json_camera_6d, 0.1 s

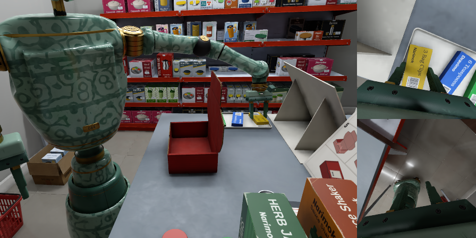R -335 155 422, 3 91 42, -78 28 -56, 46. L 381 -16 1034, 5 98 20, -100 6 -4, 54. Base. Camera 1301, -3 -91 -41
{"right": {"position": [-0.335, 0.155, 0.422], "rotation": [0.627, 0.306, -0.716, -0.778, 0.284, -0.560], "gripper": 0.046}, "left": {"position": [0.381, -0.016, 1.034], "rotation": [0.050, 0.194, -0.980, -0.998, 0.056, -0.040], "gripper": 0.054}, "base": [0.000, 0.000, 0.000]}

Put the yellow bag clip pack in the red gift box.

{"right": {"position": [-0.335, 0.155, 0.422], "rotation": [0.627, 0.306, -0.716, -0.778, 0.284, -0.560], "gripper": 0.046}, "left": {"position": [0.380, -0.024, 1.030], "rotation": [0.055, 0.193, -0.980, -0.998, 0.053, -0.045], "gripper": 0.049}, "base": [0.000, 0.000, 0.000]}
